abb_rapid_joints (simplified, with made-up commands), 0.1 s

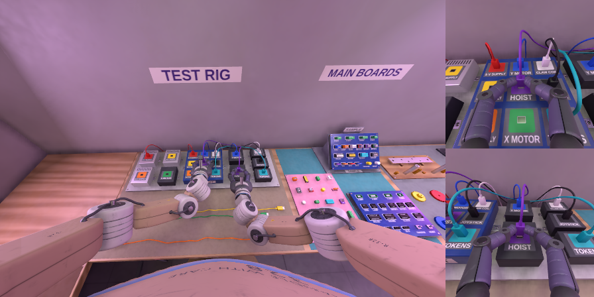R joints 36 1 -111 55 60 -51 151, 496 -76 879, 94 0 -33, 1 -100 1, 10, tips 0 -12 145, 0 14 146. L joints 37 4 -89 57 42 -48 147, 551 101 882, 89 5 -46, 5 -100 -2, 9, tips 0 15 146, 0 -11 146. Torso joints 621. Base. Head 0 48. Camera 95 0 1489, 67 0 -75, 0 -100 0
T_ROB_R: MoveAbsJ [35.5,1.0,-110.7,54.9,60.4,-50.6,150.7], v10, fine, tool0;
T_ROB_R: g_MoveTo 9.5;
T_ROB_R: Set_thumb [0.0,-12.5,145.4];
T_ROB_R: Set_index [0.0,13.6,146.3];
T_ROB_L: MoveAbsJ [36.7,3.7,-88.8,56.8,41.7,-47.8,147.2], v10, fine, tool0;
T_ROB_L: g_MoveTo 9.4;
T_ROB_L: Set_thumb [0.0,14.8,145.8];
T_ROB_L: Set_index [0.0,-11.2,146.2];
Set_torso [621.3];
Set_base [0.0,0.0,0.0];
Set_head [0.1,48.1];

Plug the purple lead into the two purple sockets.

T_ROB_R: MoveAbsJ [33.4,0.3,-107.8,51.8,59.1,-47.1,150.5], v150, fine, tool0;
T_ROB_R: g_MoveTo 0.0;
T_ROB_R: Set_thumb [0.0,5.3,136.8];
T_ROB_R: Set_index [0.0,-16.3,130.1];
T_ROB_L: MoveAbsJ [36.0,2.5,-88.5,53.5,40.9,-45.9,148.5], v150, fine, tool0;
T_ROB_L: g_MoveTo 0.0;
T_ROB_L: Set_thumb [0.0,-4.6,136.7];
T_ROB_L: Set_index [0.0,18.0,129.1];
Set_base [0.0,-0.1,0.0];
